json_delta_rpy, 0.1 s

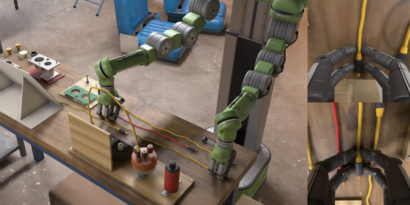R 685 -295 16, -1 2 -100, 100 -1 -1, 9, tips 19 -14 147, 18 12 147, -18 16 146, -18 -16 147. L 692 260 16, 0 -1 -100, -100 1 0, 9, tips 18 13 146, 18 -12 146, -18 -15 147, -18 16 146. Base. Camera 1765 708 1192, -65 -46 -60, -59 81 1

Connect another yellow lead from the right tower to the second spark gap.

{"right": {"grip": 0.00, "thumb": {"thumb_x": 0.0, "thumb_y": 2.2, "thumb_z": -0.2}, "index": {"index_x": 0.0, "index_y": -1.6, "index_z": 0.0}}, "left": {"position": {"x": 0.1, "y": -0.3, "z": -0.3}, "grip": 0.01, "thumb": {"thumb_x": 0.0, "thumb_y": -1.2, "thumb_z": -0.1}, "index": {"index_x": 0.0, "index_y": 1.1, "index_z": 0.0}}}
